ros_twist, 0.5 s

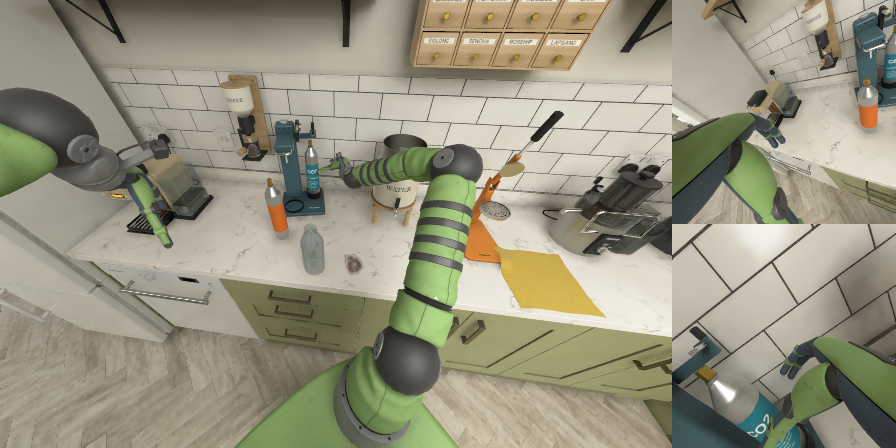R 786 -556 1117, 87 28 -41, 30 -95 0, 90, tips 15 -12 143, 23 93 144, 6 94 144. L 520 37 1319, 0 0 -100, -100 0 0, 118, tips 15 27 141, 23 -110 144, 6 -110 144. Camera 38 -51 1639, 57 -43 -70, -60 -80 0

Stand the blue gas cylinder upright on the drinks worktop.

right_twist: {linear: {x: 0.122, y: 0.056, z: 0.001}, angular: {x: 0.00, y: 0.00, z: 0.02}}
right_gripper: {position: 0.090}
right_thumb: {thumb_x: 0.000, thumb_y: 0.000, thumb_z: 0.000}
right_index: {index_x: 0.000, index_y: 0.000, index_z: 0.000}
right_middle: {middle_x: 0.000, middle_y: 0.000, middle_z: 0.000}
left_twist: {linear: {x: 0.000, y: 0.000, z: 0.000}, angular: {x: 0.00, y: 0.00, z: 0.00}}
left_gripper: {position: 0.118}
left_thumb: {thumb_x: 0.000, thumb_y: 0.000, thumb_z: 0.000}
left_index: {index_x: 0.000, index_y: 0.000, index_z: 0.000}
left_middle: {middle_x: 0.000, middle_y: 0.000, middle_z: 0.000}
